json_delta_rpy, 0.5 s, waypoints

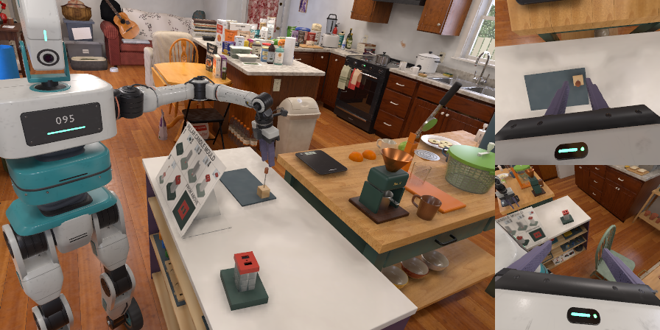R 233 -282 510, 57 52 -64, 56 -81 -16, 128. L 349 675 181, 7 23 -97, 96 -27 0, 42. Base. Camera 1098 -277 793, -59 66 -47, 70 71 10

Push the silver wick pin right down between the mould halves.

{"left": {"position": {"x": -1.2, "y": -1.6, "z": -39.3}}, "base": {"forward": -0.1, "left": 0.0, "turn_left": 0.0}}
